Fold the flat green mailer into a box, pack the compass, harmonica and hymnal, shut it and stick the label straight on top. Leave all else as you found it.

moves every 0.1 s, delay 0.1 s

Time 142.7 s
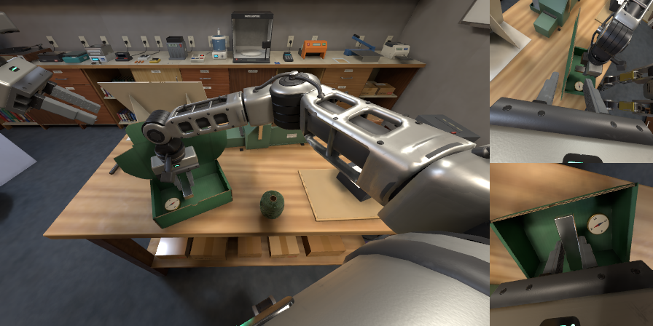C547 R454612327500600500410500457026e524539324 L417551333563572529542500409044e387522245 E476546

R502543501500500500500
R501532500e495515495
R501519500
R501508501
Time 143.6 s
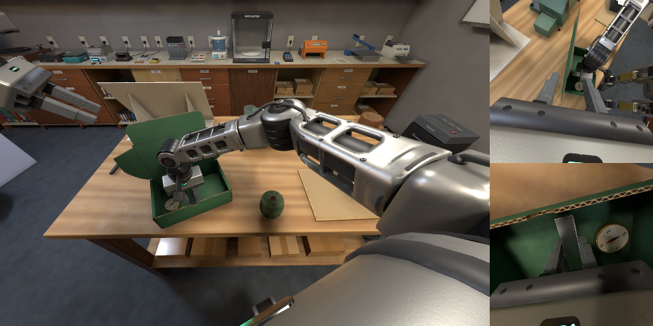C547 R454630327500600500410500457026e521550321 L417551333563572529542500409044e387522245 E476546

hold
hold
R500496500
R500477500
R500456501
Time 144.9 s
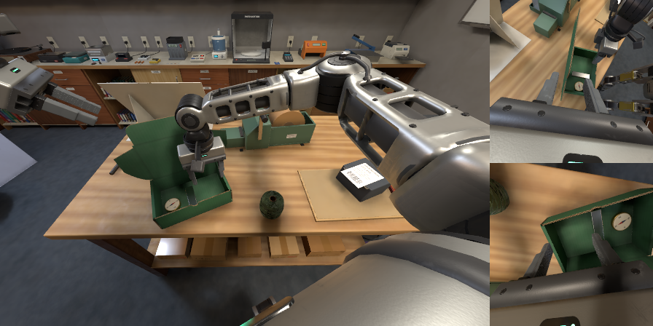C547 R477601328499600500407499464071e548532329 L417551333563572529542500409044e387522245 E476546

R564502500500506499500e562495490
R564502501499506500504e560497484
R563501502499506500500
R563500503500506499500
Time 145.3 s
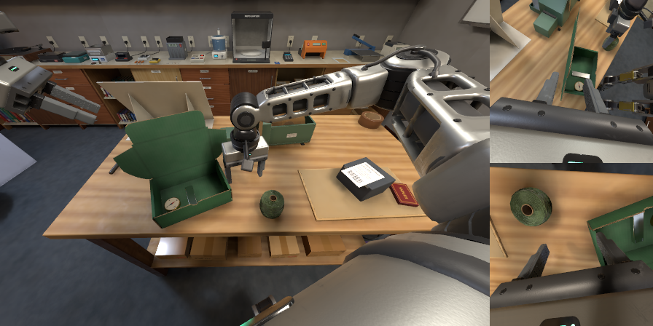C547 R504601328499600500404499472084e575530325 L417551333563572529542500409044e387522245 E476546

R564502503500506499500
R563501504499505499500
R563500504499505499500
R563500504500506499500
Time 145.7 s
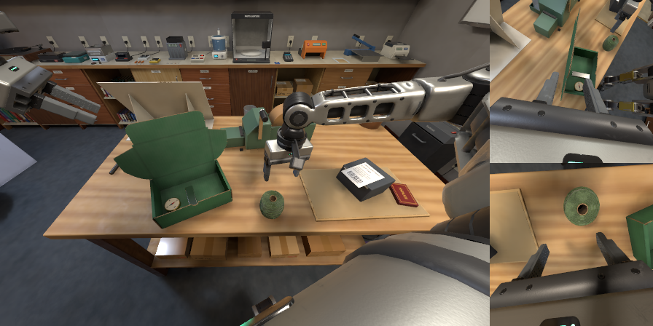C547 R532601330500600500402499481084e600532311 L417551333563572529542500409044e387522245 E476546

R563500504500506500500
R563501504500506500500
R563501504500506499500
R562500504500506499500e516507458
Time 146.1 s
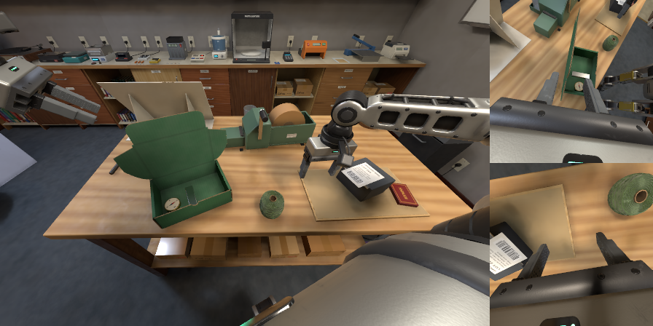C547 R560601332499600500401499489084e617535289 L417551333563572529542500409044e387522245 E476546

R562500504500506499500e513510461
R562500504500506499500
R562500504500506499500
R563500504500506499500
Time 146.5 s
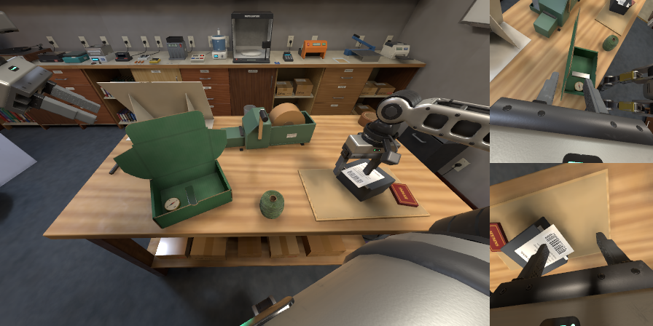C547 R591601334500600500400500499084e624538270 L417551333563572529542500409044e387522245 E476546

R563500504500506500500
R562500505500506500500e501503491
R562501505500506499500e500504498
R561505504500506499500
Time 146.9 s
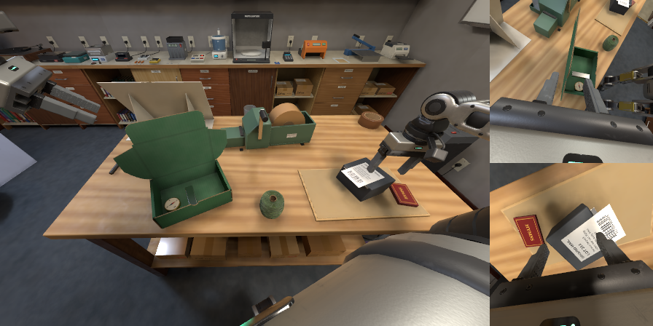C547 R615601336499600500400499507084e625539265 L417551333563572529542500409044e387522245 E476546

R556518504500506499500
R547528504500505499500
R528520503501503499500
hold
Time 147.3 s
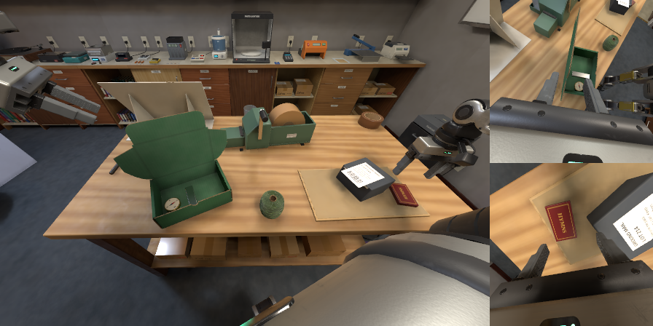C547 R639608337499600499401499516084e624539269 L417551333563572529542500409044e387522245 E476546

R500500501
hold
hold
hold
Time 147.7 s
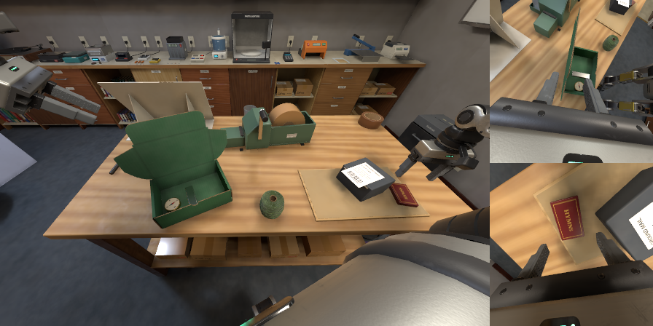C547 R642610338500600500401500517084e624539269 L417551333563572529542500409044e387522245 E476546

R499501501
hold
hold
hold
R498512486500500500495
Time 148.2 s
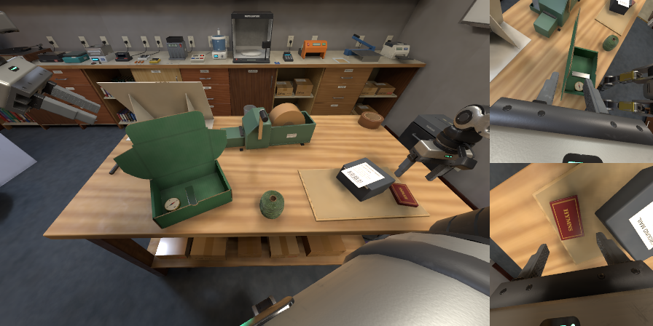C547 R641610338500600500401500517084e624539270 L417551333563572529542500409044e387522245 E476546

R496525474500500500492
R497530474e502506480
R497529481e501507489
R498527490
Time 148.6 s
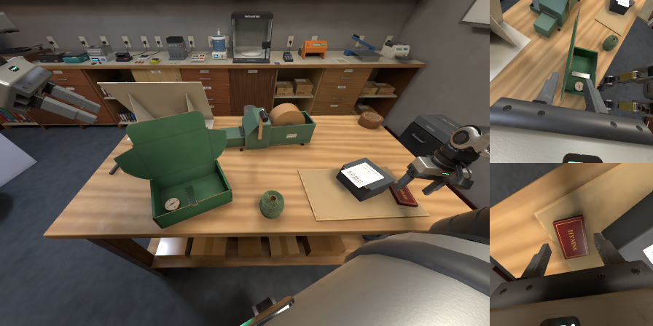C547 R640620329500600500401500517076e625540263 L417551333563572529542500409044e387522245 E476546

R500523496
R501513500
hold
hold
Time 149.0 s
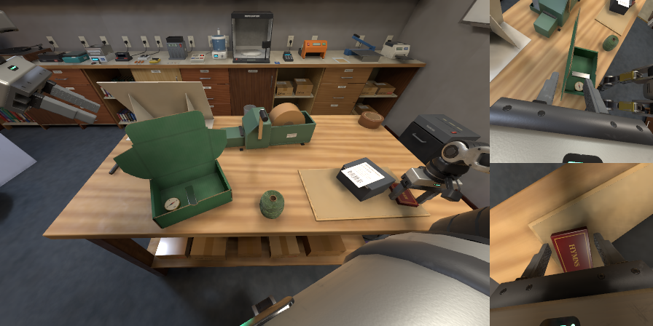C547 R640628327500600500401500517076e625541264 L417550333563572529542500409044e387522245 E476546

R500500500500500500477
R500500500
hold
R500500500500500500493
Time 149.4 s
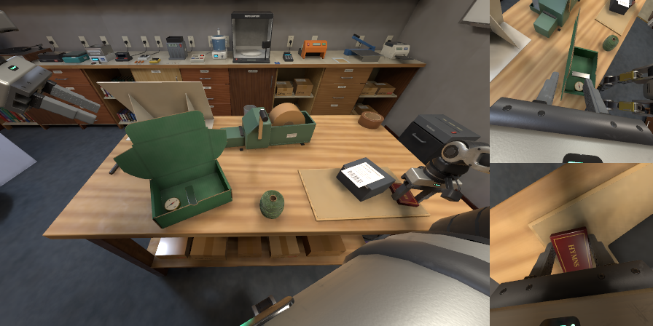C547 R640628327500600500401500517057e625541264 L417550333563572529542500409044e387522245 E476546

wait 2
R500477500
R499455500
R497447500e502495485
R492449500499499500500e501496489
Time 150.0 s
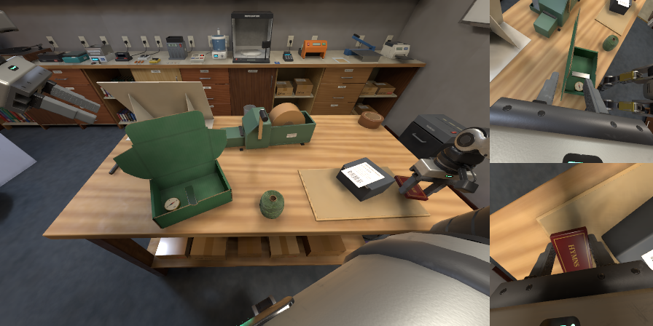C547 R640615327500600501401500517057e626539260 L417550333563572529542500409044e387522245 E476546

R475460501499497500500e500498489
R457473501500496500500
R445486501500495500500
R440495501499494500500
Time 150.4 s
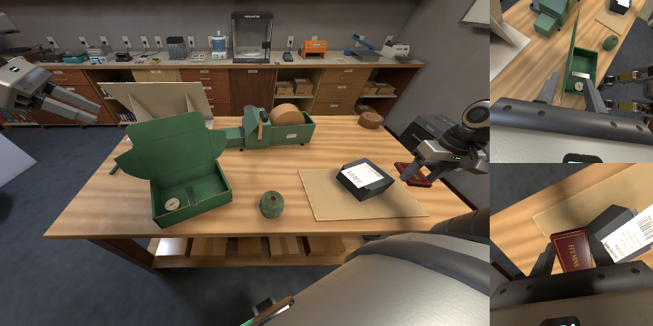C547 R626601328501600500401501512057e626539256 L417551333563572529542500409044e387522245 E476546

R438500502500493501500e500499510
R437501501500493501500e499500517 L502501501500500500497
R437500501500494501500e498500523 L510509504501499503500
R437500502500494501500e497498529 L519519508503499506500
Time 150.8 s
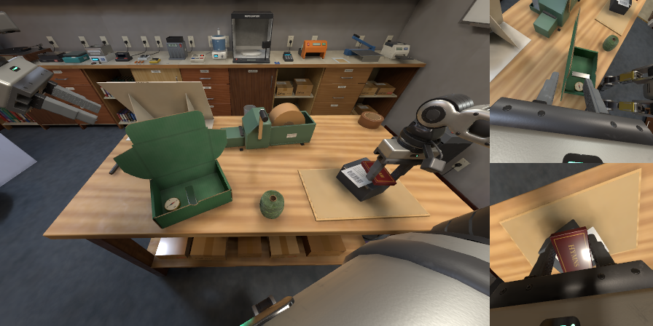C547 R599600328501600500400501502057e626537260 L418551333562572530542501409044e387522245 E476546

R437500502500493501500e495498534 L522523510503499506500
R437500501499493501500 L520523510502499505500
R438500501500494501500 L517521509502499503500
R438500501500494500500 L514518508501500501495
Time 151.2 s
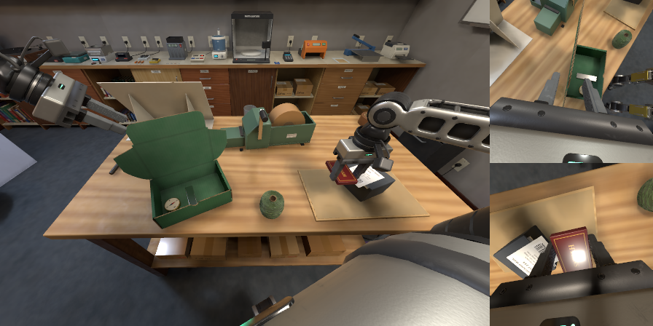C547 R572600328500600500400500493057e623536275 L427561337556576533543508410041e388523247 E476546

R438500501500493500500 L513518507
R438500501500493501500 L512517507500500500483
R438500501500494501500 L508510504
R438499502500494501500e456494550 L503503501500500500481e501501501
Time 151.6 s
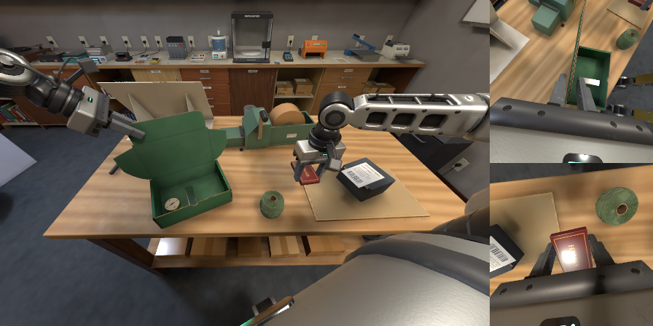C547 R545600328501600500401500483057e612534298 L432569340555576533543508410019e390527251 E476546

R438499502500493501500e450494546
R438499502500493501500e448495540
R438501502500494500500e443498535
R438501503500494500500e441500529
